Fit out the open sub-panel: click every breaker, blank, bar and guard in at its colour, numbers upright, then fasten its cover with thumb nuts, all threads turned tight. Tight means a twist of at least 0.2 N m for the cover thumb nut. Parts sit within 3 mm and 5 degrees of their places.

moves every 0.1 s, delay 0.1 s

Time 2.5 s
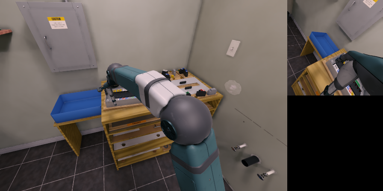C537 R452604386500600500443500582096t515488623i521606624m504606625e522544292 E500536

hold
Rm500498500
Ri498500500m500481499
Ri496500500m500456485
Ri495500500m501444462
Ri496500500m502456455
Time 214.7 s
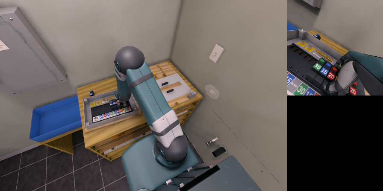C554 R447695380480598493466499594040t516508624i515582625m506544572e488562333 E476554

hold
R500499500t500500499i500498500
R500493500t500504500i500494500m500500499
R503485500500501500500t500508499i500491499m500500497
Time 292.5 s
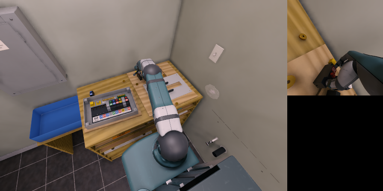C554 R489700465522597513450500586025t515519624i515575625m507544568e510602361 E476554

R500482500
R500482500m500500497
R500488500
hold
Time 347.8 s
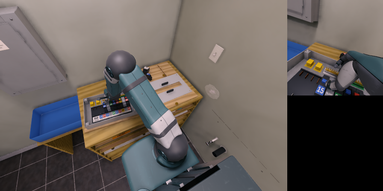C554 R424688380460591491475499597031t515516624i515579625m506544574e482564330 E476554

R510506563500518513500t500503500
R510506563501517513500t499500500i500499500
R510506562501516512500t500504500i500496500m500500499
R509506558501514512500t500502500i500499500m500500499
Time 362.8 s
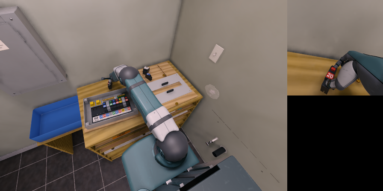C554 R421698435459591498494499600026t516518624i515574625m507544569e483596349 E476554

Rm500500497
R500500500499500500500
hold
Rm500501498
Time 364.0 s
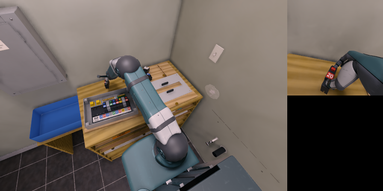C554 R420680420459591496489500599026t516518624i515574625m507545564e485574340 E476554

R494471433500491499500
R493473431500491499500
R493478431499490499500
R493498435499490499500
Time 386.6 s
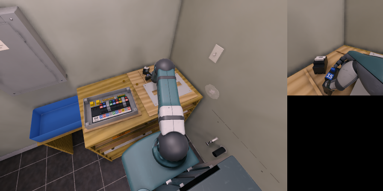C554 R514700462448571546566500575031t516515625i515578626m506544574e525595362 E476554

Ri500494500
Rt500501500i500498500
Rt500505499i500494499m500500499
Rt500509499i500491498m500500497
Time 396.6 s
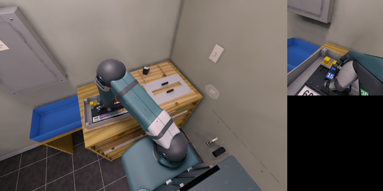C554 R411695367460590486465499594034t518513624i515581625m506544567e473568325 E476554

Rt495495500i500499500m500500506
R500501500500500500500i500498500
Rm500500503
R501502500t496497500
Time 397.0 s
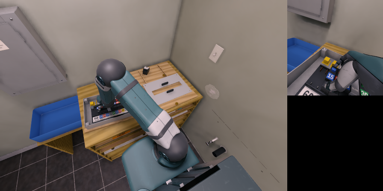C554 R411695367459590486466499594037t515511624i515582625m506544574e473568325 E476554

hold
R501498500
R501490500
R506480506500502501500t500499500i500501500
R517474517500505501500t502501500
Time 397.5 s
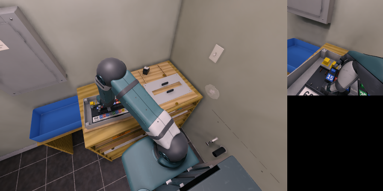C554 R412692367459590486466499594039t512509625i515582625m506544574e474567325 E476554

R528477531500509502500
R538488542499513502500i500501500
R544498549499515502500t501501500
R546502551500516503500
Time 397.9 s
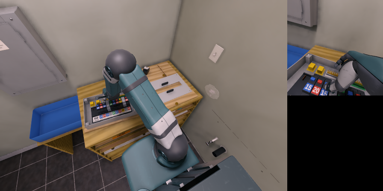C554 R424684381455589492481499598039t514510625i515583625m506544574e482561327 E476554

R547503551500515503500
R547503551500515503500
R547504552500515502500
R548504552501514502500
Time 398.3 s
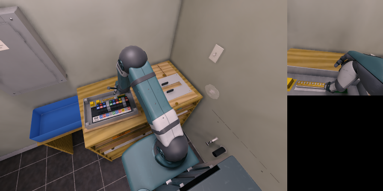C554 R440685400451587501500499600038t515510625i515583625m506544574e491563336 E476554

R548503552501514503500
R547503551501514503500
R547504551501513503500
R548504551501513502500
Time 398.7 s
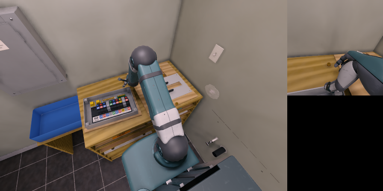C554 R459687422449585511521499598038t515510625i515583625m506544574e500568345 E476554

R548503550501512502500
R548503550501512503500
R547503550501512503500
R547503551501511502500
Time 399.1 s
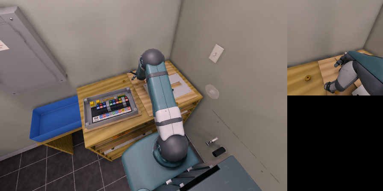C554 R480688446449583523540500592038t515510625i515583625m506544574e509576353 E476554

R547503551502510502500
R547504550502510502500
R546505548502510503500
R543506546502509503500
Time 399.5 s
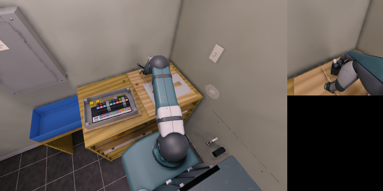C554 R496689465450581530552500586038t515510625i515583625m506544574e518588359 E476554

R535507537502507502500
R524509525501504501500
R513508513501502500500
hold
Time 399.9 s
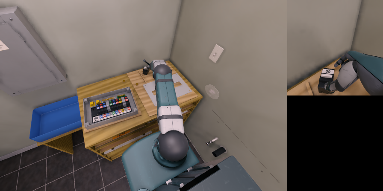C554 R511693481451579536560501580038t515510625i515583625m506544574e524604363 E476554

R502500501
hold
hold
R496502503
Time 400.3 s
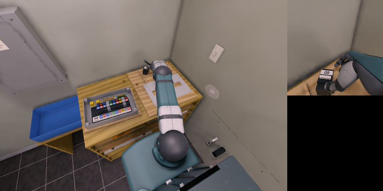C554 R512693482451579537561500580038t515510625i515583625m506544574e525607364 E476554

R492504506500499501500
R489510508
R489514509501499501500
R493514506
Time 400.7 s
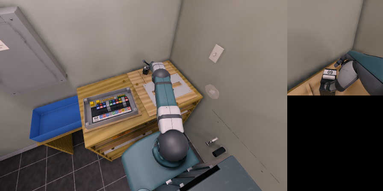C554 R509696485450579537560500580038t515510625i515583625m506544574e524612364 E476554

R497511502
R500506500
hold
hold
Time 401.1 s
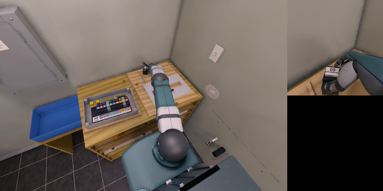C554 R507700486450578537560500580038t515510625i515583625m506544574e523619364 E476554

Rt500504500i500495500
hold
Rt500504500i500495500
Rt500504500i500495500
Rt500504500i500495500
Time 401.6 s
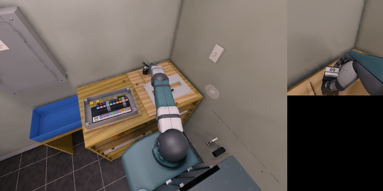C554 R507700486450578537560500580032t515514625i515578625m506544574e523619364 E476554

Ri500495500
Rt500499500i500499500
Rt501504499i501496499
Rt501508499i501493499m500500497
Rt501511498i501490498
Rm500500497
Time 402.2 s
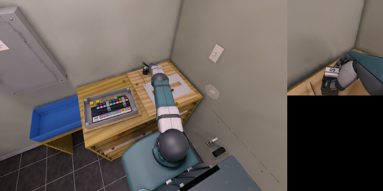C554 R507700486450578537560500580029t515516624i515575625m506544574e523619364 E476554

Rt501511499i501490499m500500497
Ri501490499m500500497
R500499500m500500497
Rm500500497
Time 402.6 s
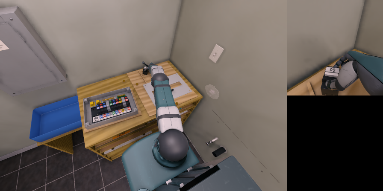C554 R507700486450578537560500580027t515517624i515574625m506544569e523619364 E476554

R500498500
R500493500m500500497
R500486500
R500481500m500500497
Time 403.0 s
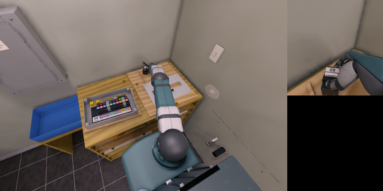C554 R507700486450578537560500580027t515517624i515574625m506544566e523618364 E476554

R500481500
R500487500
Rm500501499
hold
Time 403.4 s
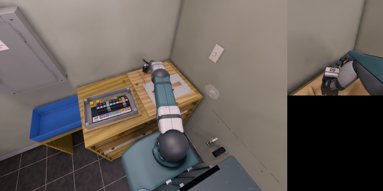C554 R507693486450578537560500580027t515517624i515574625m506544563e523612364 E476554

hold
R494495496500499500500
R486491490500498500500
R471491480500496500500
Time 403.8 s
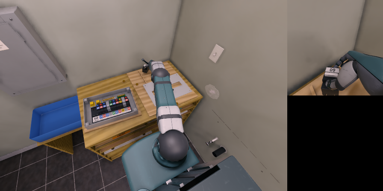C554 R506692485450578537559500581028t515517624i515574625m506545563e522611364 E476554

R459496472500494500500
R449501466500492500500
R446503463499491500500
R444504462499491500500
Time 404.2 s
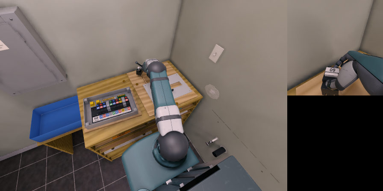C554 R491691474447578533553500585028t515517624i515574625m506545563e516598362 E476554

R444504463500491500500
R444505463500490500500
R443505462500490500500
R443505462500490500500
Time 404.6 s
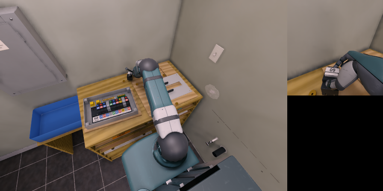C554 R468693458443578526541500591028t515517624i515574625m506545563e506591358 E476554

R444505463499490500500
R447506465499491500500
R453507469500491500500
R468510478500494500500
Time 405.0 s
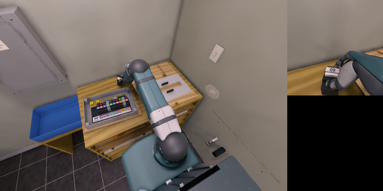C554 R443696441440578516526500597028t515517624i515574625m506545563e495589353 E476554

R483512489500497501500
R493513496
R498511498
R500505499
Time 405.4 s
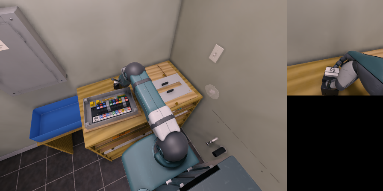C554 R437701437439578514522500598028t515517624i515574625m506545563e490593352 E476554

R500501500
hold
hold
R501503499500501501500
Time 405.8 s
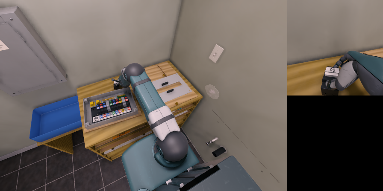C554 R436702437439578514522500598028t515517624i515574625m506545563e490594352 E476554

R501507499501502503500
R502507499501503506500
R502506498501504507500
R501503499501503505500
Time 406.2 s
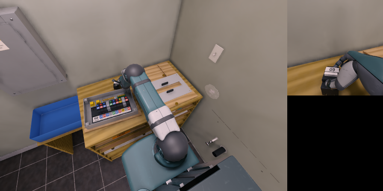C554 R436703437436575517524500597028t516517625i516574625m506545563e489596353 E476554

R501499499
hold
hold
hold
Rt500505499i500495499
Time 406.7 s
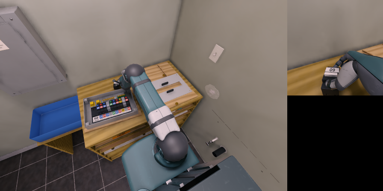C554 R437703437433572519527500596028t515517624i516574625m506545563e490595353 E476554

Rt501500500i501500500
Rt500498500i500502500
Rt500496500i500504500
Rt500494500i500508500m500499503
Ri500507500m500499506
Rt500498500i500504500
Rm500500506
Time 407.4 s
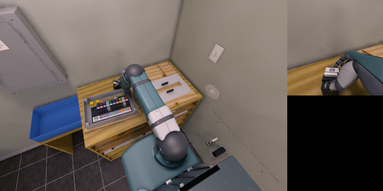C554 R437703437433572519527500596037t516511625i516582625m506544565e490595353 E476554

Rm500500506
hold
Rm500500503
hold
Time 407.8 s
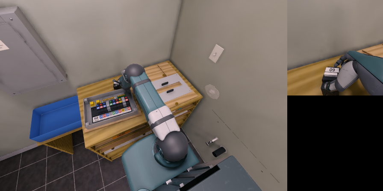C554 R437703437433572519527500596037t515511624i516583625m506544572e490595353 E476554

Rm500500501
R500495500
R500487500
R499483500502496495500t500497500i500503500
R499485500507489486500
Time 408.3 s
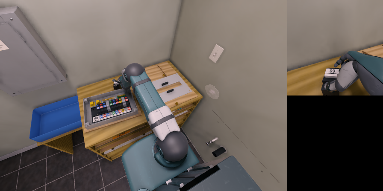C554 R437700437433572519527500596037t515511624i516583625m506544574e490593352 E476554

R497488501511483480500
R496492500513481476500
R496495500513480475500
R496497499513479475500
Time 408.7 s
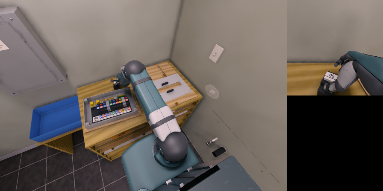C554 R436696437450585517504482598041t515508624i516585625m506544574e490589351 E476554

R496498498514479475500
R496498498514479476500
R496499498514479476500
R496499498514479476500
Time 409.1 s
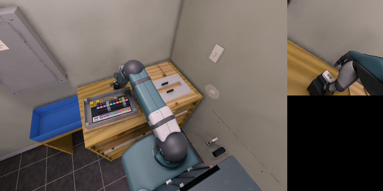C554 R436695437477594525465468588041t515508624i516585625m506544574e489588350 E476554

R496499498514479476500
R496499498514479476500
R497500497514479476500
R498501497514479476500
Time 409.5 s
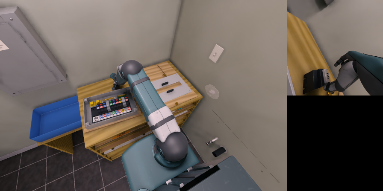C554 R435695436500591541430471566041t515508624i516585625m506544574e487587349 E476554

R498501497515480476500
R498501497515480477500
R499501498513483480500
R500501498509488485500
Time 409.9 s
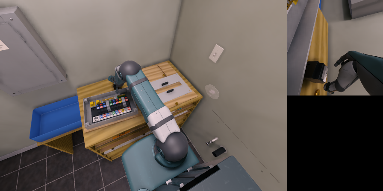C554 R435694436514579559409486540041t515508624i516585625m506544574e485587347 E476554

R500501499505493491500
R500500500502497496500
hold
R500500500500500500500
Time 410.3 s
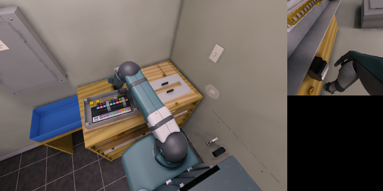C554 R435694436517569571403500524041t515508624i516585625m506544574e484587347 E476554

hold
R500502500
R499507501
R499514501
R499520500
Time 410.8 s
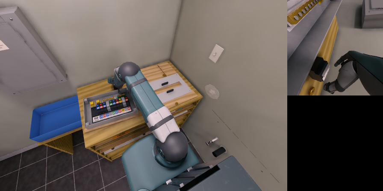C554 R435696436517569571403500524041t515508624i516585625m506544574e484588348 E476554

R499519500
R500515500
R500508500
hold
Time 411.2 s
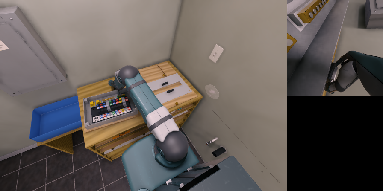C554 R435704436517569571403500524041t515508624i516585625m506544574e483595349 E476554

hold
Rt500505500i500495500
R500500500
hold
Rt500504500i500495500
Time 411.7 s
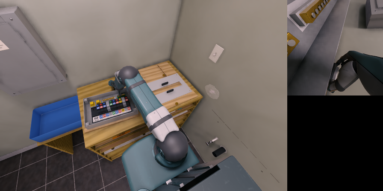C554 R435704436517569571403500524035t515512624i516581625m506544574e483595349 E476554

Ri500495500
Rt500503500
Rt500498500i500495500
Rt500502500i500497500
Rt500507499i500494499m500500497
Rt500509499i500494499
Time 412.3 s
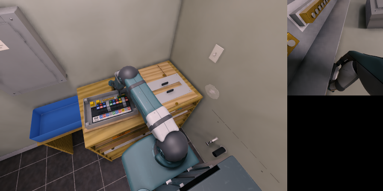C554 R434704436517569571403500524032t515513625i516576626m506544574e483595349 E476554

Rt500510499i500492499m500500497
Rm500500497
Rm500500497
Rm500500497
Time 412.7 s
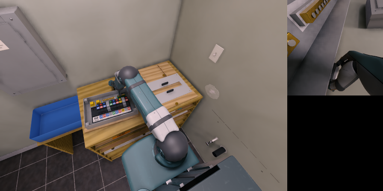C554 R435704436517569571403500524030t515515624i515576625m506544571e483595349 E476554

Ri501491499m500500497
hold
R500499501495503502500m500500497
R500499502489507504500
R500498503482512506500m500500497
